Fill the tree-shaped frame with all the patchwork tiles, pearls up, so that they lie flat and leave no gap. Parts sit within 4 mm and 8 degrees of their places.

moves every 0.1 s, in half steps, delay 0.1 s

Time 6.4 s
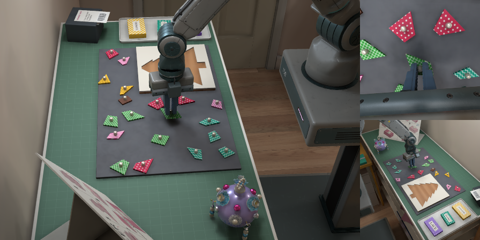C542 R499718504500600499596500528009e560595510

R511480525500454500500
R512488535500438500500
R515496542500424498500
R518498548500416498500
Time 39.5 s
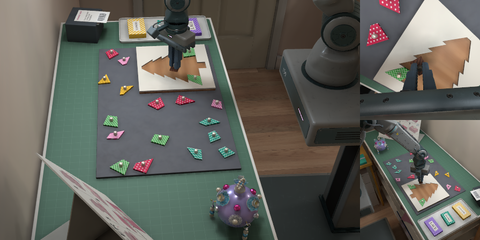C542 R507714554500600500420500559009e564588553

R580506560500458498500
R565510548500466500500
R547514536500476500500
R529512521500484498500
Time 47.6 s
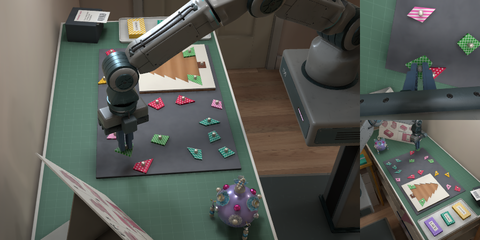C542 R475714471500600500578500562009e549613497

R555498618500424498500
R558500622500422498500
R558498622500422498500
R558498622502422500500
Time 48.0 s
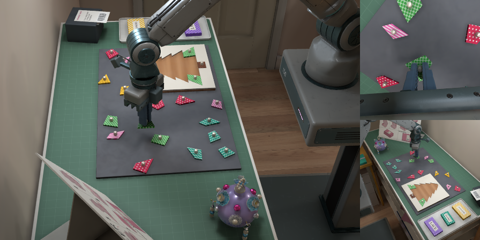C542 R486714493500600499539501592009e553599514

R558500622502420500500
R557500620500420498500
R558500622500422498500
R556500622500422498500
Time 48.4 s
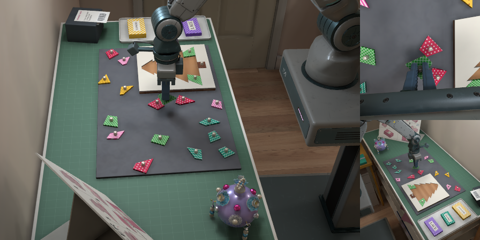C542 R498714519500600499482500598009e559590532

R555500620502422498500
R552504612502426498500
R549506603500432500500
R539510582500446500500
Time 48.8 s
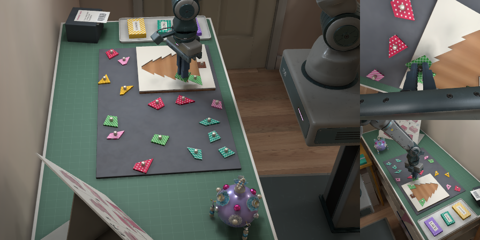C542 R511715547500600500428500569009e566586548

R528512561500460498500
R517512536500476498500
R508510519500488500500
R505506507502494500500
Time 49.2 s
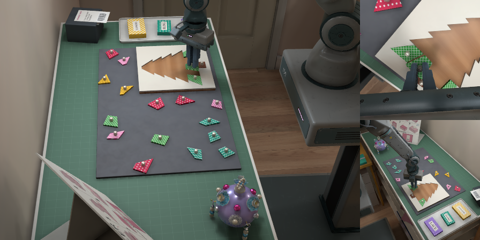C542 R516717556500600500416500554009e567587555

hold
hold
hold
R498506502
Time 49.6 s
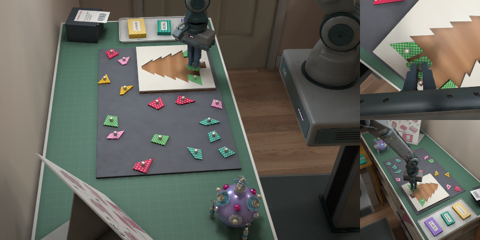C542 R516717557500600500414500552009e567587554

R498514502
R500518500
R500516500
R500514500
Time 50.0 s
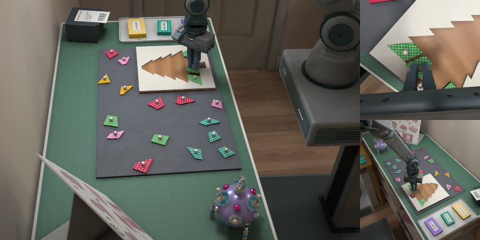C542 R516721557501600500415500552009e564589555

R500510500498500502500
R502508498
R504506498
hold
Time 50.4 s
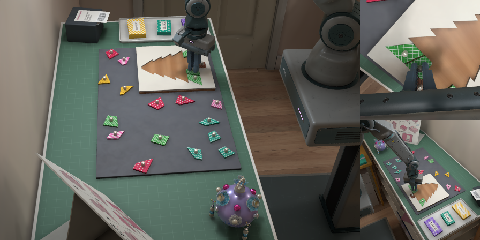C542 R516723557500600500415500552009e564589556

hold
hold
R500500500500500500512
hold
hold
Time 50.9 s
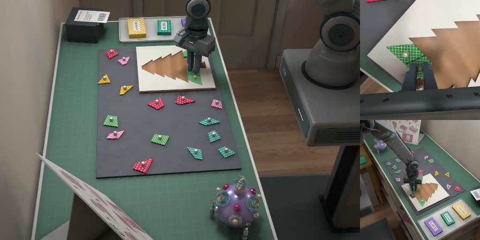C542 R516723557500600500415500552021e563589556

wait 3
R500492500
R500484498
R500476496502502500500
R499472492502502498505
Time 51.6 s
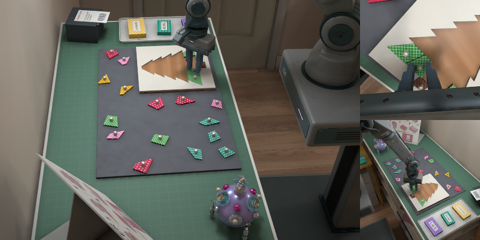C542 R516720556500600500415500552021e566588555

R493472479500502500500
R487476461500506500500
R480484434500510500500
R473492411500512500500
